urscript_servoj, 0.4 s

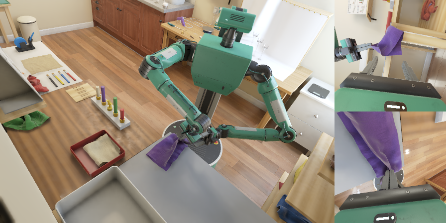R joints 98 11 -111 85 106 -96 96, 557 -54 885, -22 -35 -91, -39 -82 41, 2. L joints 28 46 -87 120 -73 -42 18, 444 38 782, 77 -64 0, 0 1 -100, 71. Torso joints 579. Base. Camera 1306 21 1727, -72 -17 -67, -35 92 14
servoj([1.7156, 0.1902, -1.9372, 1.4755, 1.8450, -1.6678, 1.6723]) # right
rq_move(251) # right
servoj([0.4962, 0.7945, -1.5211, 2.0925, -1.2728, -0.7300, 0.3207]) # left
rq_move(91) # left
set_torso([0.579])
set_base([0.000, 0.000, 0.0000])

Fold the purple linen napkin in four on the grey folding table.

servoj([1.7177, 0.1899, -1.9380, 1.4768, 1.8457, -1.6727, 1.6732]) # right
rq_move(255) # right
set_base([0.000, 0.000, -0.0001])
